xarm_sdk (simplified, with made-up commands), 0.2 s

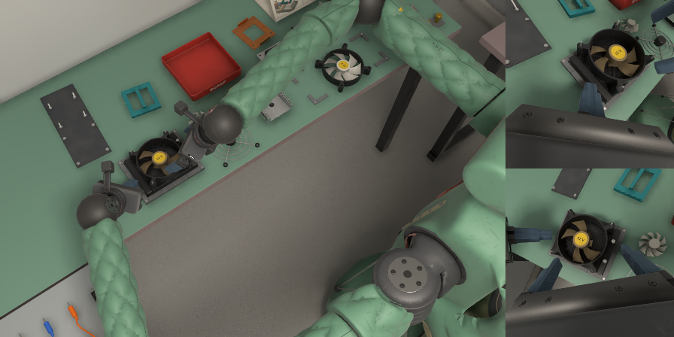R 689 355 894, 48 30 -83, 46 -88 -5, 110. L 715 492 843, 38 -60 -71, -84 -54 0, 0. Base. Camera 75 711 2127, 32 -33 -89, -68 -73 2
right.set_servo_cartesian([688.7, 354.9, 893.9, -176.5, -34.2, 25.7])
right.set_gripper_position(850)
left.set_servo_cartesian([715.5, 492.1, 843.4, 179.8, -45.1, -57.4])
left.set_gripper_position(0)
base.move(0.0, 0.0, 0.0)

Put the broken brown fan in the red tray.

right.set_servo_cartesian([694.6, 389.7, 895.3, -178.1, -40.7, 32.7])
left.set_servo_cartesian([715.4, 492.0, 843.3, 179.8, -45.1, -57.4])
base.move(0.1, -0.1, 0.0)
